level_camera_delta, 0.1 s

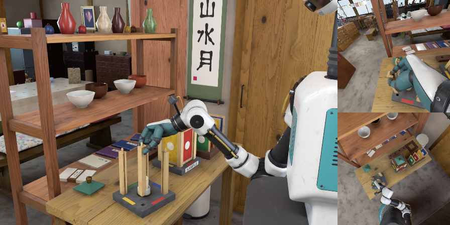R -85 403 952, -53 71 -47, -67 0 74, 7, tips 15 29 124, 16 58 126, 7 45 62, -10 43 56, -22 41 51. Base. Camera 640, 0 27 96, 100 -1 0

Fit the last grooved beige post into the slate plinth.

R502517495500499500493t502518495i502483493m500500500r500499500l501500500 B500500500
